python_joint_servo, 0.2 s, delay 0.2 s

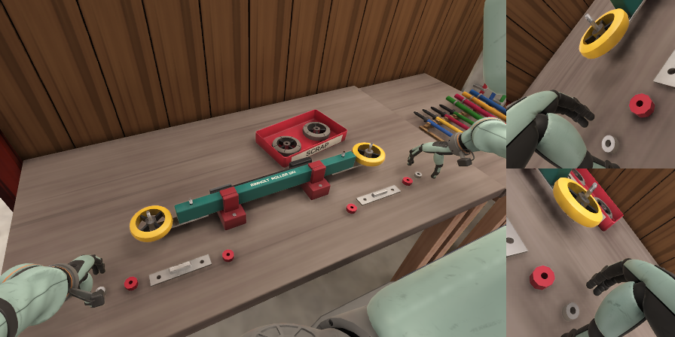R joints -2 68 4 103 87 -61 13, 434 -464 34, 0 0 -100, 97 22 0, 61, tips 13 2 105, 18 76 106, 3 77 106. L joints 57 100 -86 105 91 -16 14, 440 459 34, 0 0 -100, -97 23 0, 60, tips 13 -3 105, 17 -76 105, 4 -75 105. Torso joints 243. Base. Camera 40 282 636, 67 -31 -67, -41 -91 1
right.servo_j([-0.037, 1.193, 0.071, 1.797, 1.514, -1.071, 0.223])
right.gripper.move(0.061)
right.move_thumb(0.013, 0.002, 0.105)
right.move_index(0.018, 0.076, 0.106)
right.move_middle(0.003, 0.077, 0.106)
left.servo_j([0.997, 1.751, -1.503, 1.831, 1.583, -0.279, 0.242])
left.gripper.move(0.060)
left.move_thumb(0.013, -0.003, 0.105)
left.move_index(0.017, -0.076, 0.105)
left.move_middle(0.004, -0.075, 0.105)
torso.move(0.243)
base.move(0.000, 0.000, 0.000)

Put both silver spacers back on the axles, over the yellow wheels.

right.servo_j([-0.029, 1.177, 0.057, 1.785, 1.499, -1.061, 0.212])
right.gripper.move(0.033)
right.move_thumb(0.013, 0.018, 0.105)
right.move_index(0.018, 0.063, 0.106)
right.move_middle(0.003, 0.063, 0.106)
left.servo_j([0.985, 1.734, -1.507, 1.815, 1.562, -0.262, 0.248])
left.gripper.move(0.030)
left.move_thumb(0.013, -0.020, 0.105)
left.move_index(0.017, -0.063, 0.105)
left.move_middle(0.004, -0.062, 0.106)
